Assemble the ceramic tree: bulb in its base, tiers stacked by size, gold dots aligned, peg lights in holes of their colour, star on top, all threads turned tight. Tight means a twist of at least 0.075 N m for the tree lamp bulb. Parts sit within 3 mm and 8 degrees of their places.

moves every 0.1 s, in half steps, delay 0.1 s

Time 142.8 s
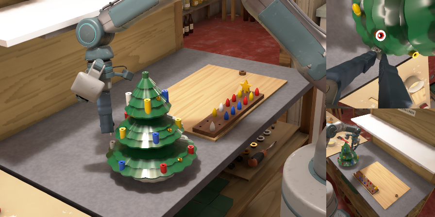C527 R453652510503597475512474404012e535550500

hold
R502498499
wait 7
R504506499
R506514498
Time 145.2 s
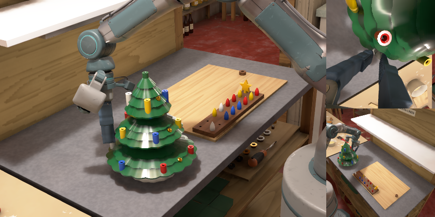C527 R453658509503597474512474404020e533553500

R503474497
R504458499
R505448503500502500500
R510442518501508502500
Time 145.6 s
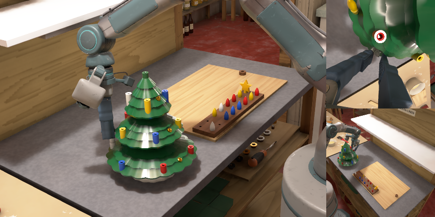C527 R453652509503597475512474404020e536550500

R520442536502516506500
R534444554503528510500
R548448565504534511500
R570464570505540509500
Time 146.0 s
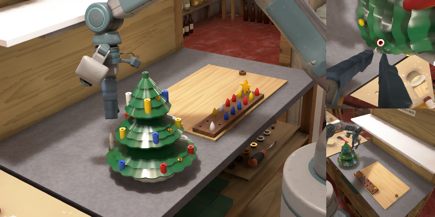C527 R457642517496597476501476403020e543544501

R591484570504544507500
R604500564502544506500
R610512558501542504500
R611524553501540502500
